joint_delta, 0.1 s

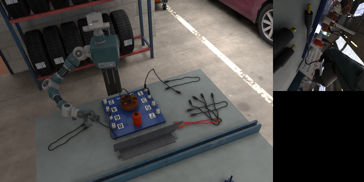R joints 36 52 -47 101 129 -36 -152, 573 -66 67, 81 52 -26, -53 85 4, 13, tips 17 27 106, 17 67 107, 6 44 74, -10 40 66, -22 39 60. Torso joints 685. Base. Camera 1595 286 1283, -73 -4 -68, 4 100 -9

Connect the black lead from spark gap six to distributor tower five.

R500499500498501499499499t500500500i500500500m500500500r500500500l500500500 B498502500
